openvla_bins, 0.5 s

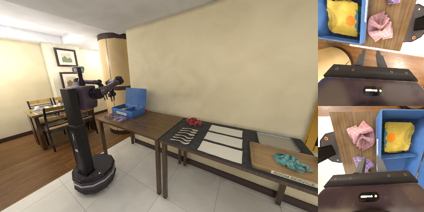R -706 -87 1848, -1 90 44, 52 -37 77, 31. L -852 -108 1938, 22 93 30, -52 37 -77, 30. Base. Camera 656, -3 -96 -26

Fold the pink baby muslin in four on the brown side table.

130 128 130 127 128 128 72 130 128 130 127 128 129 70 127 128 128
